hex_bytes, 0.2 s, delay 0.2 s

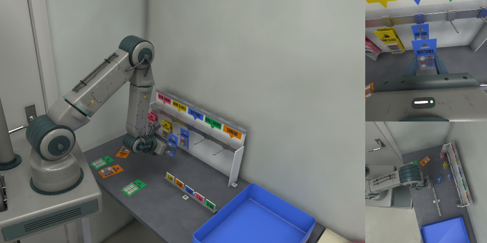R 3 767 1115, 62 47 63, 72 -2 -69, 44. Base. Camera 906, 4 50 87, 100 -8 0

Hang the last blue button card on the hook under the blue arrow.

8187FA84080482D8059EB800800800
